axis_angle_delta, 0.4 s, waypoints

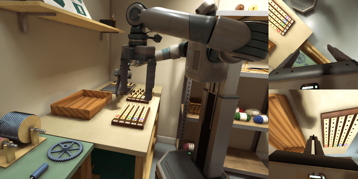R 634 -67 905, 28 33 -90, -76 65 0, 11. L 603 459 1065, 0 0 -100, -50 87 0, 128. Base. Camera 708 1022 1229, -17 -95 -26, -99 16 5

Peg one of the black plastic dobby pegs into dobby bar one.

right position: -0.2 14.5 -2.1; rotation: 0.00 -0.01 1.00 15.5; gripper: 0.7
left position: 0.0 0.0 0.0
base: 0.0 0.0 0.0
